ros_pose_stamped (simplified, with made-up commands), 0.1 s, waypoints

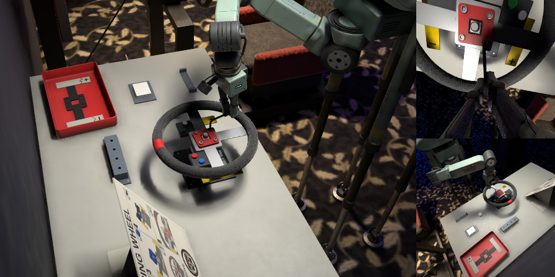R 631 121 1006, -16 -3 -99, 20 -98 0, 4. Base. Camera 1033 967 1844, -26 -65 -71, -94 33 4
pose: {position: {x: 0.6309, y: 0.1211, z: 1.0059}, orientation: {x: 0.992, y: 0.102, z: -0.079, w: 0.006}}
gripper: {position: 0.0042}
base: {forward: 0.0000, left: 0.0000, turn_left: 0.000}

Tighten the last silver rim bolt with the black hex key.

pose: {position: {x: 0.6300, y: 0.1265, z: 1.0059}, orientation: {x: 0.993, y: 0.083, z: -0.081, w: 0.000}}
gripper: {position: 0.0000}
base: {forward: 0.0002, left: 0.0003, turn_left: 0.001}
